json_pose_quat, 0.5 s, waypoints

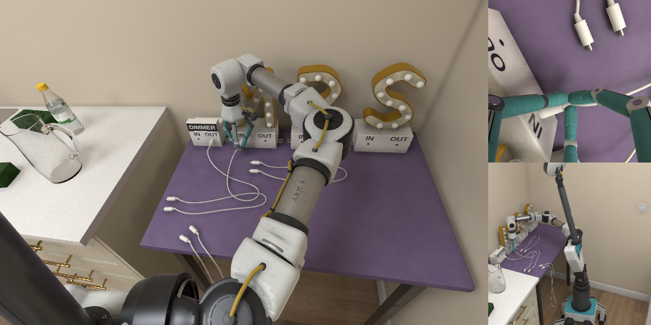R 708 -163 45, 4 0 -100, -45 89 -2, 3, tips 0 -8 198, 5 1 198, -8 6 199. Base. Camera 6 -276 696, 68 11 -72, 2 -99 -13
{"arm": {"position": [0.708, -0.163, 0.045], "rotation": [0.019, -0.230, 0.973, -0.004], "gripper": 0.003, "thumb": [0.000, -0.008, 0.198], "index": [0.005, 0.001, 0.198], "middle": [-0.008, 0.006, 0.199]}, "base": [0.000, 0.000, 0.000]}

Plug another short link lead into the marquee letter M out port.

{"arm": {"position": [0.705, -0.163, 0.047], "rotation": [0.019, -0.231, 0.973, -0.004], "gripper": 0.021, "thumb": [0.000, -0.018, 0.200], "index": [0.015, 0.008, 0.200], "middle": [-0.015, 0.009, 0.200]}}
